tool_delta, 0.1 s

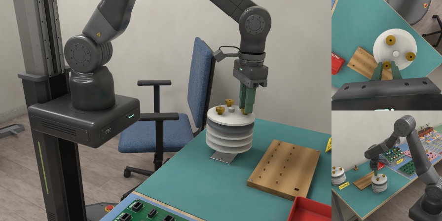R 221 322 791, 0 100 0, -19 0 98, 24. Base. Camera 480, 0 39 92, 100 0 0

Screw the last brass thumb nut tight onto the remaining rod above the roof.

R500501501500500533491 B500500500
